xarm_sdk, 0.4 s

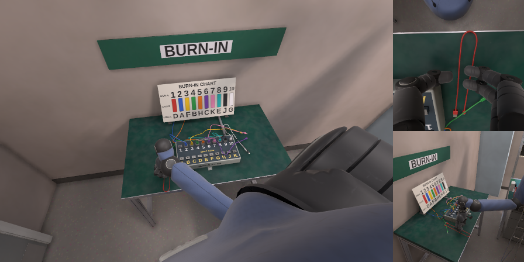R 578 -186 29, 0 1 -100, 51 86 1, 20, tips 0 -22 159, 15 21 160, -15 20 160. Base. Head -35 50. Camera 117 -49 953, 52 -37 -77, -57 -82 0
arm.set_servo_cartesian([577.9, -186.2, 29.1, 179.5, 0.0, 149.4])
arm.set_gripper_position(112)
arm.move_thumb(0.0, -22.0, 159.1)
arm.move_index(15.2, 20.5, 160.2)
arm.move_middle(-15.2, 20.5, 160.4)
base.move(0.0, 0.0, 0.0)
head.move(-34.9, 50.1)

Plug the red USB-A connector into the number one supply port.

arm.set_servo_cartesian([578.6, -185.9, 18.2, 179.5, 0.1, 149.4])
arm.set_gripper_position(111)
arm.move_thumb(0.0, -22.0, 159.0)
arm.move_index(15.2, 20.5, 160.1)
arm.move_middle(-15.2, 20.4, 160.3)
base.move(0.0, -0.1, 0.0)
head.move(-34.8, 50.0)
